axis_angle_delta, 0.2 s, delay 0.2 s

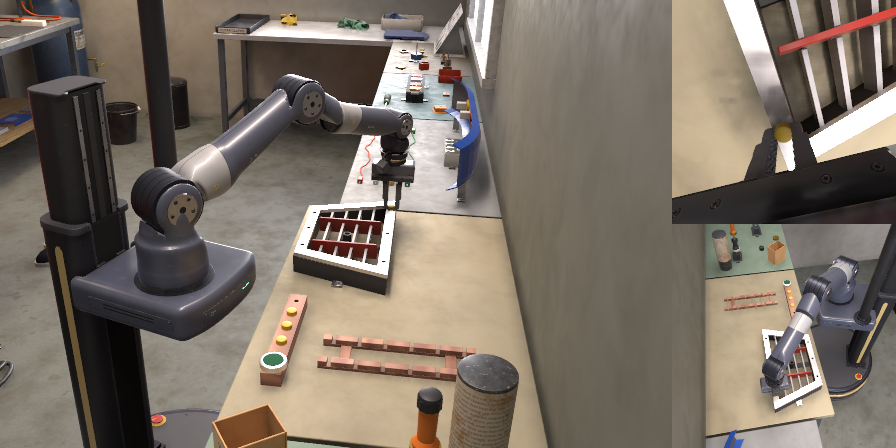R 322 599 852, 0 1 -100, -96 -28 0, 20. Camera 864 -977 1579, -37 82 -43, 91 42 2

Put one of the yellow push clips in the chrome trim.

position: 0.0 0.0 -0.3; rotation: -0.78 0.62 0.08 0.1; gripper: 3.5
